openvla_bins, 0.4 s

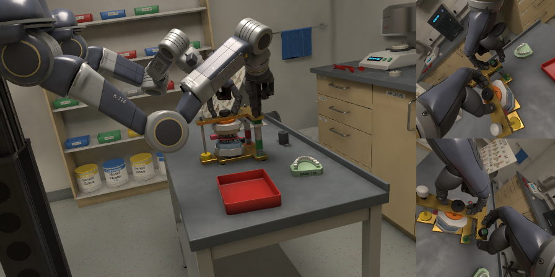R 135 -80 957, 13 94 31, 16 -33 93, 38, tips 15 20 124, 24 73 125, 7 73 125, -10 40 66, -21 39 59. L 48 -80 999, 14 94 30, -97 19 -15, 46, tips 15 -16 124, 24 -77 125, 6 -77 125, -10 -40 66, -22 -39 59. Base. Camera 393, -13 -94 -31

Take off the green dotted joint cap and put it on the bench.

128 128 128 128 128 128 67 128 133 128 128 122 128 128 122 128 128 128 128 128 128 128 128 128 128 128 128 128 69 128 124 128 127 133 128 128 133 128 128 128 128 128 128 128 128 128 128
